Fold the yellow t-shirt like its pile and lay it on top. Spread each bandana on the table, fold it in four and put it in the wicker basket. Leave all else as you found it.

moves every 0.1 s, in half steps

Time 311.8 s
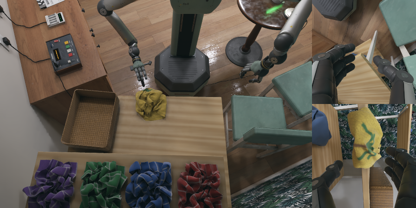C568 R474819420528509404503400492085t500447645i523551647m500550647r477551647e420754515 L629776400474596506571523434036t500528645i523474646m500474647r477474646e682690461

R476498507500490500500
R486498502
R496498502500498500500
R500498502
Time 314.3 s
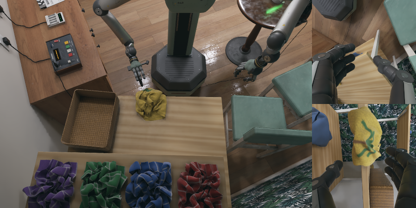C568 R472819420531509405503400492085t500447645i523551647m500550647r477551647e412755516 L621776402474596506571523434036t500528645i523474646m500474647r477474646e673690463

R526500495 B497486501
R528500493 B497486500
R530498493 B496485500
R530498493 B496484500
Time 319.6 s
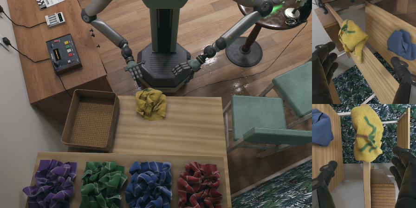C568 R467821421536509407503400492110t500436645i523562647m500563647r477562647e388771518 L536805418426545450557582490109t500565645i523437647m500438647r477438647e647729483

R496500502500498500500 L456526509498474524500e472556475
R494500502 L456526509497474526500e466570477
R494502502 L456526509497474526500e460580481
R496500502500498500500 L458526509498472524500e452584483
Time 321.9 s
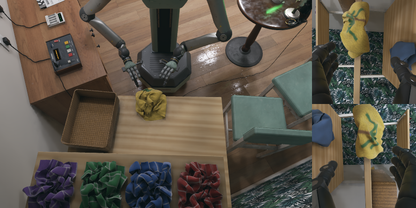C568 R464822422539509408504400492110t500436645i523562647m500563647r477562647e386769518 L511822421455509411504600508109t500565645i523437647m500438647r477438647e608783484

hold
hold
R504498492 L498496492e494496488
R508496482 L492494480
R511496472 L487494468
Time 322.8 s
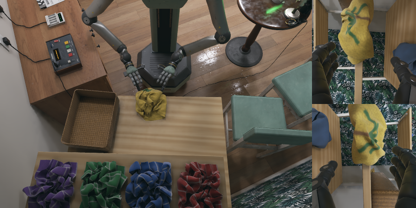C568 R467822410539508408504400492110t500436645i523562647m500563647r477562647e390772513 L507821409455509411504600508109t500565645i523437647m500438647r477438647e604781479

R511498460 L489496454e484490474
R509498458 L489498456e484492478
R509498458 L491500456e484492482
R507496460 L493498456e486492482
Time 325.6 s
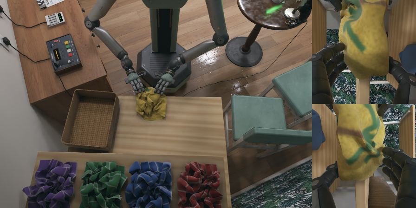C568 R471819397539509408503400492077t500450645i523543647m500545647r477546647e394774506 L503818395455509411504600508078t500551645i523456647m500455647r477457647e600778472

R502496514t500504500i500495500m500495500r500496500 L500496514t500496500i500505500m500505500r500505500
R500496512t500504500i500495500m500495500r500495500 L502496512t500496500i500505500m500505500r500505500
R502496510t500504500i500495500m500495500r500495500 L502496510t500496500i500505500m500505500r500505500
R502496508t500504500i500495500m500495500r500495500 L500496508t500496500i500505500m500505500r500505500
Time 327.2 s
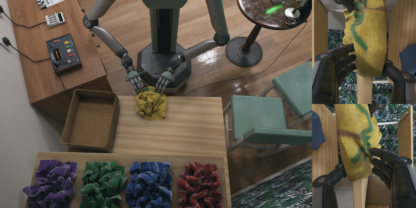C568 R471817400539509408503400492036t500468645i523521647m500522647r477522647e392772506 L503816397455509411504600508037t500532645i523478647m500477647r477480647e601778472

R500496502t500505500i500495500m500494500r500494500 Lt500494500i500505500m500506500r500506500
R500496502t500506500i500495500m500494500r500494500 L500496502t500494500i500505500m500506500r500506500
R500496502t500506500i500495500m500494500r500494500 L500494502t500494500i500505500m500506500r500506500
R502496502t500506500i500494500m500494500r500494500 Lt500494500i500505500m500507500r500506500
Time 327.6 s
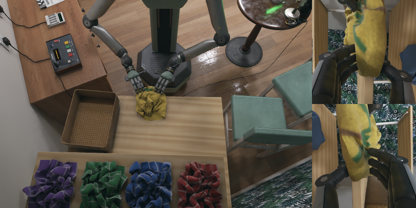C568 R471816400539509408503400492024t500473645i523515647m500515647r477516647e392772507 L503815397455509411504600508026t500527645i523483647m500483647r477486647e602777472

R502494502t500506500i500494500m500494500r500494500 L502496502t500494500i500505500m500507500r500506500
Rt500506500i500494500m500494500r500494500 Lt500494500i500506500m500507499r500507499
Rt500506500i500494500m500494500r500494500 L502496502t500494500i500506500m500508499r500507500
Rt500506499i500494499m500494499r500494499 Lt500494500i500506500m500508499r500507500
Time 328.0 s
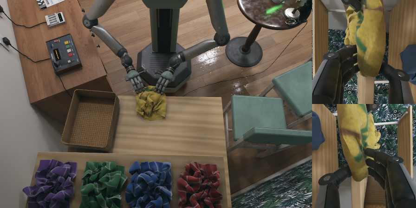C568 R471816400539509408504400492012t500479645i523509647m500509647r477510647e392772507 L503815397455509411504600508016t500522646i523489647m500488648r477492647e602777472

Rt500506499i500494499m500493499r500493499 Lt500493500i500506500m500508499r500506500
Rt500506499i500494499m500493499r500494499 Lt500493499i500506499m500509498r500507499
Rt500506500i500495500r500494500 Lt500492499i500507499m500507498
Rt500501500i500495500m500493499r500494500 Lt500497499i500507499m500504498
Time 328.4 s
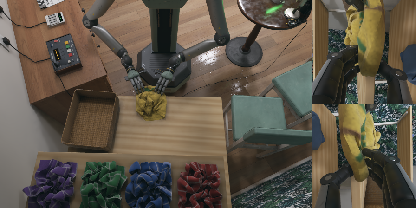C568 R471816400539509408503400492008t500481646i523505647m500506648r477505647e392772507 L503815397455509411504600508012t500519646i523494647m500490649r477496648e602777472

Rt500504498i500498499m500495498r500498499
Rt500511496i500495497m500492496r500495497 Lt500492497i500503498m500508497r500506497
Rt500517494i500493496m500490495r500493496 Lt500486495i500505497m500511496r500508496
Rt500517494i500492497 Lt500482493i500506496m500513495r500510495
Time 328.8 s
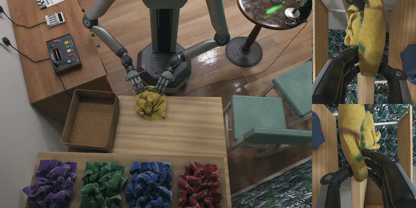C568 R471816400539509408503400492006t500481645i523503646m500505648r477503646e392772507 L503815397455509411504600508011t500519646i523496647m500490648r477497648e602777472

Rm500489496
hold
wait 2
R500490500 L500494502
R500482500 L502484500
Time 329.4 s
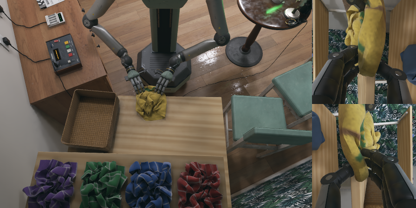C568 R471815400539509408503400492006t500482645i523502647m500506648r477502646e391772507 L503814397455509411504600508009t500517645i523496646m500490648r477497647e602777472

R500472498 L502474498
R500464498 L502466498
R500458496 L502456496
R500452494 L502450492e512478484
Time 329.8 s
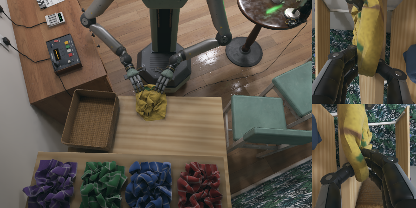C568 R471809399539509408503400492006t500482645i523502647m500506648r477502646e389769506 L503808396455509411504600508009t500517645i523496647m500490648r477498647e604775470

R500448492 L504448490e512474482
R500448492 L504448490e512476484
R500446490 L502448490e512478486
R498448488 L502448486e510478486
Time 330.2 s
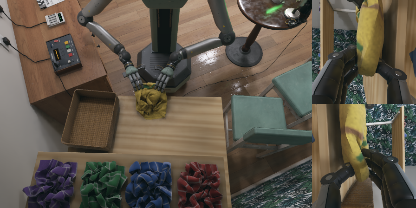C568 R470797396539509408503400492006t500482645i523502647m500506648r477502646e386764505 L503796394455509411504600508009t500517645i523496647m500490648r477498647e607769467

R498450484500498500500 L504450484e510476486
R500448480 L502450482e510476484
R500450480 L504452478e510474484
R500452480 L504450476
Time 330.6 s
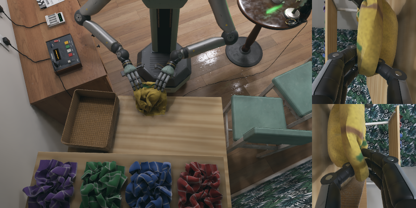C568 R470788392540509409503400492006t500482645i523502647m500506648r477502646e383759503 L503787390455509411504600508009t500517645i523495647m500490648r477498647e610764464

R498450478 L504450476
R498452476 L502452476
R500452476 L502454476
R500454476 L502456474
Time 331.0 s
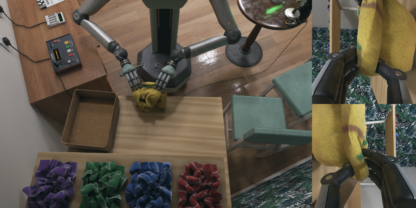C568 R469776386540508409503400492006t500482645i523503647m500506648r477502646e382756500 L504775383455509411504600508009t500517645i523495647m500490648r477498647e611759461

R499458472e500482476 L503456470e504470484
R499458468 L503458468e502470482
R499456468 L503458468e502474486
R499456470 L501458468e500476486
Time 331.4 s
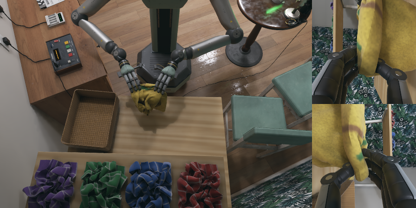C568 R469767379540509409503400492006t500482645i523503647m500506648r477502646e383752495 L504766376455509411504600508009t500517645i523495647m500490648r477498647e612753458

R499456470 L501456470e498476486
R499458472 L501456472e498478488
R500454476 L502456474e498478488
R500456480 L502456478e498480488
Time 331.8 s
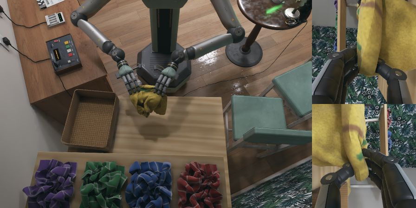C568 R469759373540508409503400492006t500482645i523503647m500506648r477502646e383749491 L503758370455509411504600508009t500517645i523495647m500490648r477498647e612748455

R500460484 L502460484e498482490
R500464488 L502464488
R500472494 L502472494
R502480498 L502480498
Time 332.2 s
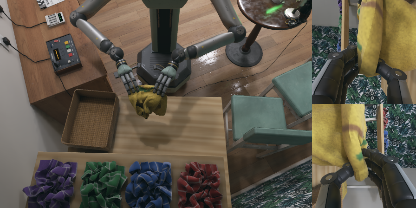C568 R468752369540508409503400492006t500482645i523503647m500506648r477502646e384747488 L503750366455509411504600508009t500517645i523495647m500490648r477498647e612745453

R502488500 L502488500
hold
hold
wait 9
R500498502500500502500 L502498500
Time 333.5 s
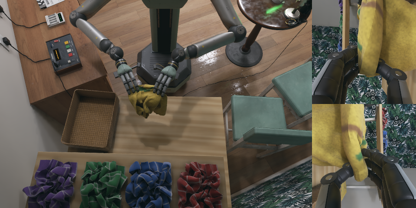C568 R469750368540508409503400492006t500482645i523503647m500506648r477502646e384746488 L503749366455509411504600508009t500517645i523495647m500490648r477498647e612744453

R500498498504500504500 L502498496504500498500
R500498492510500506500 L502498492508500494500
R502496486516500508500 L502498486514500492500
R502498482520500510500 L502498482520500490500
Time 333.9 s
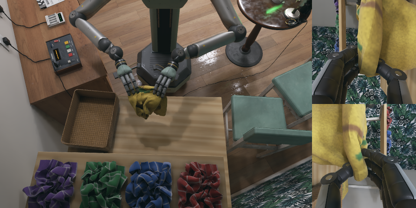C568 R469750366540516410507401485006t500482645i523503647m500506648r477502646e384744485 L503749363455516412507599514009t500517645i523495647m500491648r477499647e611743452

R500498480524500510500 L502496480524500488500
R500500480524500512500m500489495 L502496478524500488500
R498498478524502512500 L502498478524498488500e464472475
R498498478526502511500 L502498478524500488500
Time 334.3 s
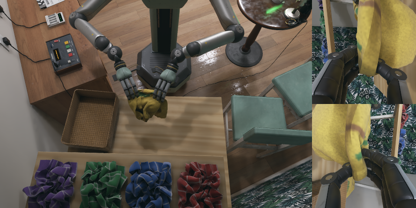C568 R468751362538533413513405470006t500482646i523503647m500506648r477501646e388738477 L503749359457533416515594529009t500517645i523495647m500491648r477499647e605738448

R500496478526500513500 L502498478526500488500
R500496478524500514500 L504500478526500488500
R500498478524500512500 L504498478524500486500r500507497
R500498478526500511500 L504498478524500486500
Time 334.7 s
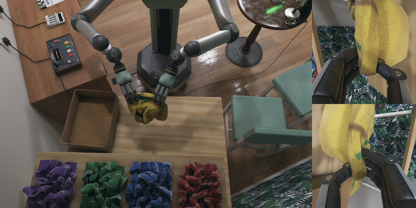C568 R468751356534551421520414453006t500482646i523503647m500505648r477501646e395731466 L503750353461551424523586546008t500517645i523495647m500491648r477499646e595731443

R500498478524502512500 L502498480524498488500
R500496480522502512500 L504498480524498488500
R498498486518500510500 L504498484518500490500
R500498490514500508500 L504496490512500492500
